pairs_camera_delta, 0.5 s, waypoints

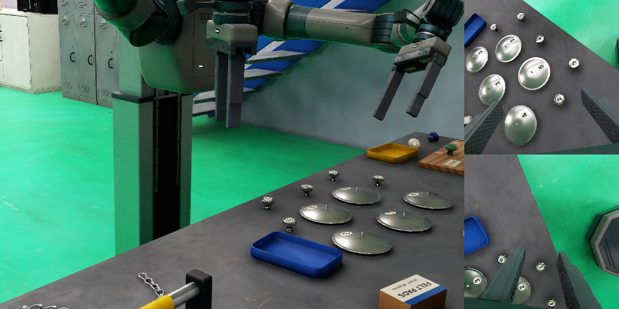R -8 -67 1054, -4 96 28, -35 -27 90, 48. L 355 -92 1277, -44 88 -14, -30 0 95, 118. Camera 413, 4 -96 -27

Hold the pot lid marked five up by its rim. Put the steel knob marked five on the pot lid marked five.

R: position x=+70 y=+62 z=-21 rotation rx=+1.1 ry=-33.8 rz=-10.0 | L: position x=-54 y=+50 z=-27 rotation rx=-5.1 ry=-34.0 rz=+10.8
